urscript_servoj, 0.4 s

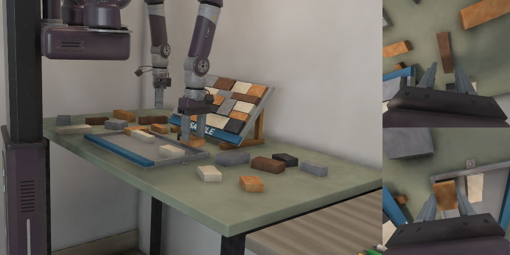R joints -9 77 -11 127 1 -12 -96, 348 -143 64, 0 0 -100, -97 -25 0, 48. L joints 22 52 35 82 2 12 -40, 408 328 78, 0 -1 -100, 27 96 -1, 45. Torso joints 905. Base. Camera -268 -1453 413, 41 89 -22, 91 -41 5
servoj([-0.1579, 1.3365, -0.1960, 2.2149, 0.0124, -0.2138, -1.6742]) # right
rq_move(124) # right
servoj([0.3846, 0.9079, 0.6047, 1.4267, 0.0404, 0.2074, -0.7026]) # left
rq_move(132) # left
set_torso([0.905])
set_base([0.000, 0.000, 0.0000])

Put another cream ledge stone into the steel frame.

servoj([-0.1655, 1.3597, -0.1849, 2.2045, -0.0020, -0.2373, -1.6528]) # right
rq_move(159) # right
servoj([0.4554, 1.2436, 0.3428, 0.9913, 0.0108, 0.5630, -0.3947]) # left
set_base([0.000, 0.000, 0.0002])
